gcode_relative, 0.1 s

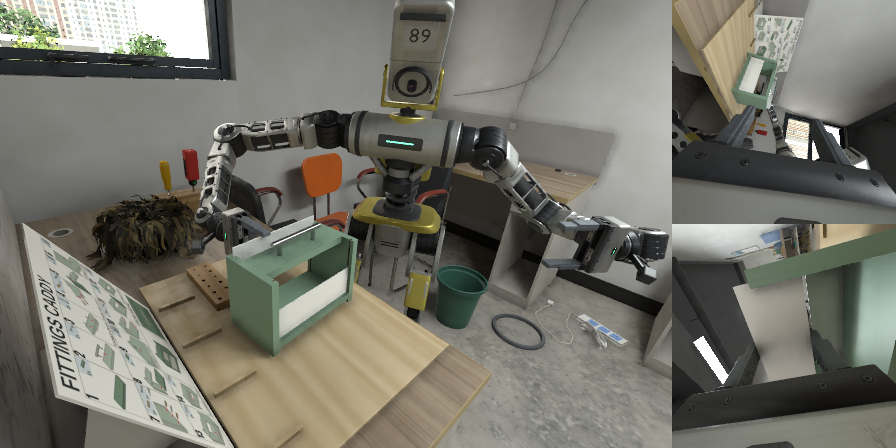R 457 -214 163, 36 93 0, 0 0 -100, 69. L 300 369 230, 43 -90 -1, 4 1 100, 78. Base. Camera 1011 116 533, -86 -27 -43, -32 94 6

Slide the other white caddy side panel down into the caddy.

T1 G91 G1 X-0.5 Y1.2 Z-11.4 A0.0 B0.0 C0.0 S58.6
